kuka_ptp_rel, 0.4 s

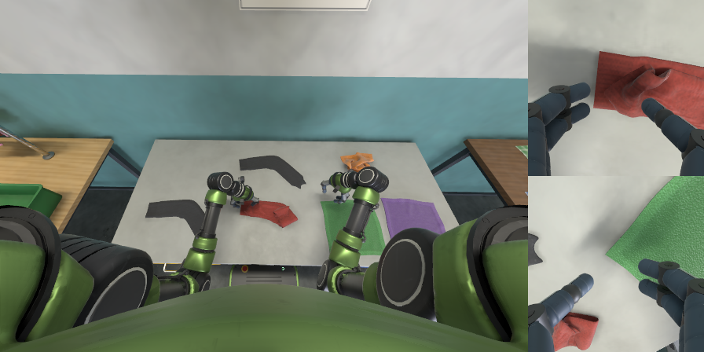R joints 25 -5 120 39 -100 117, 426 -307 911, 0 0 -100, -64 -77 0, 45, tips 0 -32 146, 12 31 146, -12 31 147. L joints -11 -8 113 39 -95 108, 402 89 858, 0 0 -100, 0 -100 0, 52, tips 0 35 145, 12 -34 147, -12 -34 147. Torso joints 662. Base. Head 0 60. Camera 99 0 1651, 50 0 -87, 0 -100 0

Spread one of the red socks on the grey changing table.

R: GRIP(45.6)
L: PTP_REL {A1 -1.87, A2 0.39, A3 -2.86, A4 0.06, A5 1.20, A6 -2.31}
L: GRIP(52.5)
